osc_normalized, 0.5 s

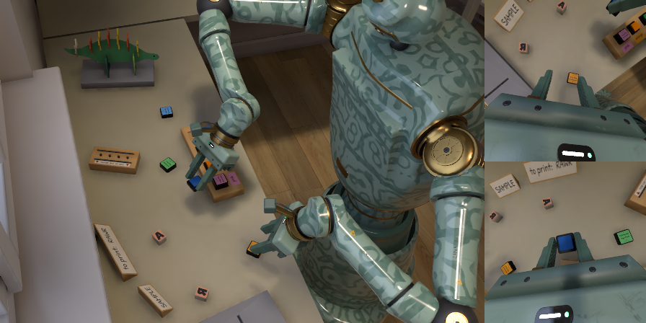R 532 -66 94, 57 18 -80, 29 -96 0, 34. L 449 154 118, 41 -40 -82, -72 -70 -1, 49. Base. Camera 777 718 1147, -27 -58 -76, -93 35 6

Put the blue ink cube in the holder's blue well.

[-0.220, -0.673, -0.004, 0.003, -0.004, -0.215, 0.43, 0.000, 0.000, 0.000, 0.000, 0.000, 0.000, 0.12, 0.000, 0.000, 0.000]
